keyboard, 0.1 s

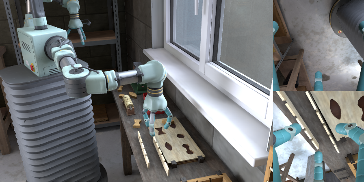R 53 570 933, 0 100 0, 68 0 -74, 70, tips 0 -43 147, 37 21 147, -37 21 147. L -419 400 1807, 0 100 0, 59 0 -81, 142, tips 0 82 147, 71 -41 147, -71 -41 147. Base. Camera 1472, -2 40 92, 100 4 0

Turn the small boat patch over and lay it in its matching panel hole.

R> d1 w2 e1 x1 thumb 0 1 1 index -1 -1 0
